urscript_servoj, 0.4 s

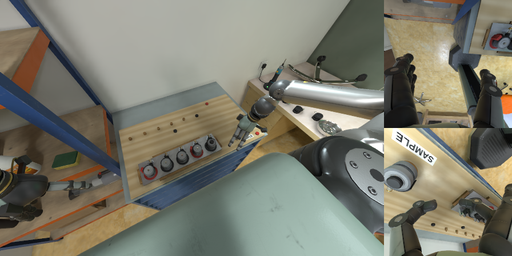R joints 97 95 -116 121 -62 -4 -18, 366 -431 949, 14 18 -97, -66 75 4, 38, tips 0 -29 129, 23 103 129, 0 27 131, -23 103 129. L joints 137 68 -129 141 -81 15 -111, 347 312 1106, 0 0 -100, 0 -100 0, 126, tips 0 76 145, 23 -74 147, 0 -74 147, -23 -74 147. Torso joints 834. Base. Camera 118 -32 1550, 53 -25 -81, -43 -90 0
servoj([1.7009, 1.6605, -2.0330, 2.1037, -1.0809, -0.0725, -0.3199]) # right
rq_move(177) # right
set_thumb([0.000, -0.029, 0.129]) # right
set_index([0.023, 0.103, 0.129]) # right
set_middle([0.000, 0.027, 0.131]) # right
set_ring([-0.023, 0.103, 0.129]) # right
servoj([2.3996, 1.1866, -2.2487, 2.4681, -1.4171, 0.2606, -1.9413]) # left
rq_move(0) # left
set_thumb([0.000, 0.076, 0.145]) # left
set_index([0.023, -0.074, 0.147]) # left
set_middle([0.000, -0.074, 0.147]) # left
set_ring([-0.023, -0.074, 0.147]) # left
set_torso([0.834])
set_base([0.000, 0.000, 0.0000])

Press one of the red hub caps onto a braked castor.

servoj([1.7460, 1.7528, -2.0727, 1.8493, -1.0999, 0.0579, -0.6331]) # right
set_thumb([0.000, -0.030, 0.129]) # right
set_index([0.023, 0.102, 0.129]) # right
set_ring([-0.023, 0.103, 0.130]) # right
servoj([2.3998, 1.1853, -2.2483, 2.4672, -1.4174, 0.2616, -1.9414]) # left
set_base([0.000, 0.000, -0.0002])
